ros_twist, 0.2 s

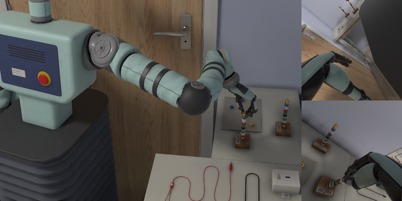R 241 -605 132, 0 0 -100, -8 -100 0, 4, tips 17 32 104, 19 44 104, 6 53 105. L 249 60 81, 0 0 -100, -42 91 0, 81, tips 13 10 103, 18 -89 104, 3 -90 105. Base. Camera -1061 -901 1102, 74 36 -57, 42 -91 -4

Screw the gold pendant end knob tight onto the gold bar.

right_twist: {linear: {x: 0.001, y: 0.001, z: -0.004}, angular: {x: 0.06, y: 0.00, z: 1.76}}
right_gripper: {position: 0.009}
right_thumb: {thumb_x: 0.001, thumb_y: -0.012, thumb_z: -0.004}
right_index: {index_x: 0.000, index_y: 0.007, index_z: -0.002}
right_middle: {middle_x: 0.001, middle_y: 0.017, middle_z: -0.004}
left_twist: {linear: {x: 0.002, y: 0.000, z: -0.001}, angular: {x: 0.00, y: 0.00, z: 0.00}}
left_gripper: {position: 0.081}
left_thumb: {thumb_x: 0.000, thumb_y: 0.000, thumb_z: 0.000}
left_index: {index_x: 0.000, index_y: 0.000, index_z: 0.000}
left_middle: {middle_x: 0.000, middle_y: 0.000, middle_z: 0.000}
cmd_vel: {linear: {x: 0.000, y: 0.000}, angular: {z: 0.00}}
